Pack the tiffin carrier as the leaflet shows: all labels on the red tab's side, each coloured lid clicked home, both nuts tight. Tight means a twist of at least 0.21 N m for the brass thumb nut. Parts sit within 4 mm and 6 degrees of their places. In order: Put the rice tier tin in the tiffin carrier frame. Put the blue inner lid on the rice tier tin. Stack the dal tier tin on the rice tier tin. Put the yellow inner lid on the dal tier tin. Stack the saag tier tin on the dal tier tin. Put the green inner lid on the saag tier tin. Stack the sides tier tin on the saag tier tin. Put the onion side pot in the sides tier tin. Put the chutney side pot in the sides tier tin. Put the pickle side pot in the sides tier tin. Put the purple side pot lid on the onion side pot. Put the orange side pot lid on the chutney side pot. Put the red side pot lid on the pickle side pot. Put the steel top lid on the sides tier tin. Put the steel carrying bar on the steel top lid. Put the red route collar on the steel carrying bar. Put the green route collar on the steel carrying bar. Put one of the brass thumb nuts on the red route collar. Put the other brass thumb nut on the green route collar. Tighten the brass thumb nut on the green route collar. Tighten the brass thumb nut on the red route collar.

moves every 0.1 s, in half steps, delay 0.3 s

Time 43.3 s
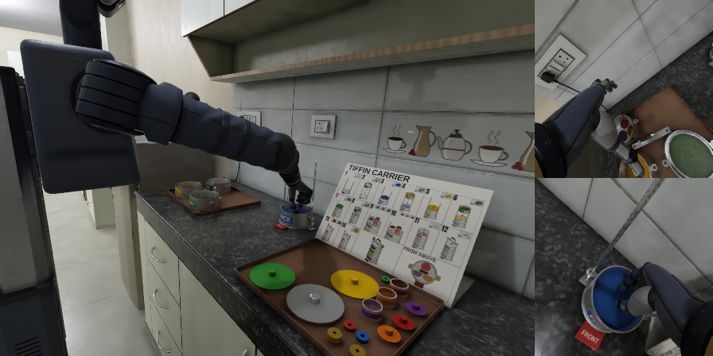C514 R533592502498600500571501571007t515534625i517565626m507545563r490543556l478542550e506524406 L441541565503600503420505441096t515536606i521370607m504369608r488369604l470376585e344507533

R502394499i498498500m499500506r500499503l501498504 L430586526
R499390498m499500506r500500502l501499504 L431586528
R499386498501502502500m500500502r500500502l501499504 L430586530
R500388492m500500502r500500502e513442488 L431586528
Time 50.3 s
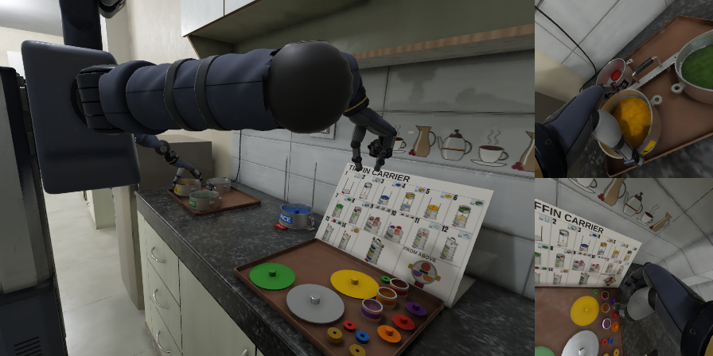C514 R560529405500600500599500514017t516524625i515569626m506543574r490540566l479539559e510495325 L404591580504600503419504441096t515524617i522384618m504384620r488387617l472393600e325506524

L569436437
L575440435t496488504i498524507m500513503r502507503
L577444433
L577446433r502508503e539522522
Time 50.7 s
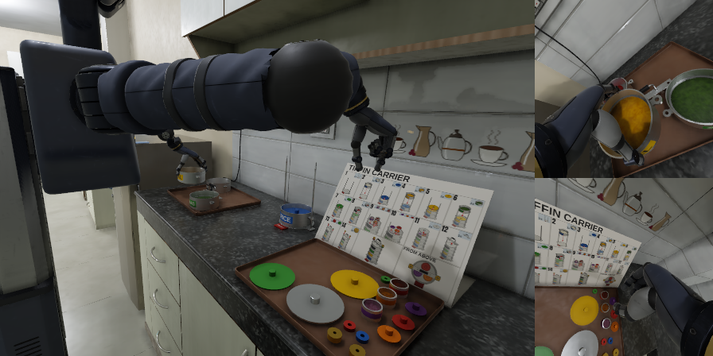C514 R560529404500600500599500514017t516524625i515569626m506543574r490540566l479539559e510495325 L413574571503600503420504441096t516523617i522383618m504384620r488387617l472393600e323501523

L580446436i497524507r502510503e551518527
L582448437e564524530
L584450437500500500500
L584454437
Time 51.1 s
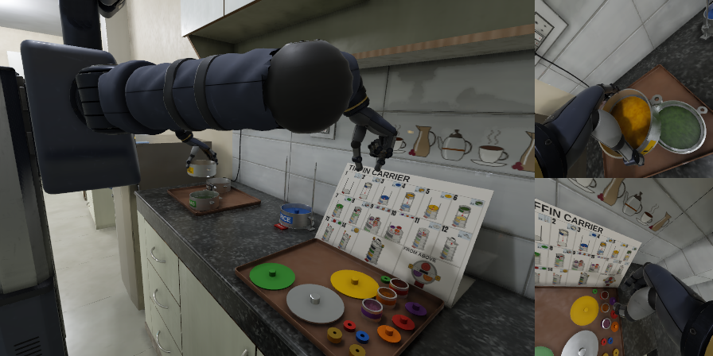C514 R560529404500600500599500514017t516524625i515569626m506543574r490540566l479539559e510495325 L429562557504600503420504441096t516523617i522383618m504384620r488387618l472393600e329505527

L585452441t496488504i498525507m501514503r502511503
L588452442
L590454442501500498500
L590456443
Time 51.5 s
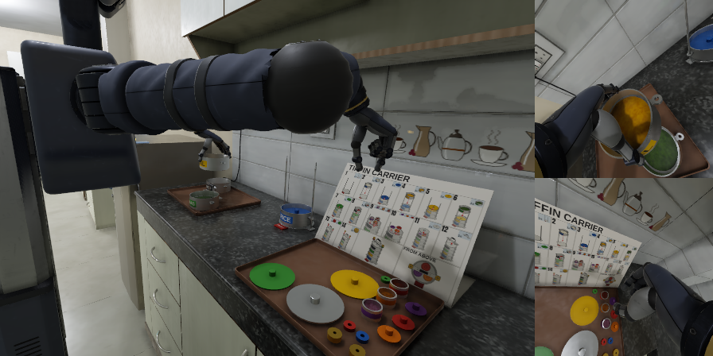C514 R561529404500600500599500514017t516524625i515569626m506543574r490540566l479539559e510495325 L447552543503600503420504440096t516523617i522383618m504384620r487387618l472393600e345511533

L591458445e615496501
L593458447e615486495
L594458449
L594460451
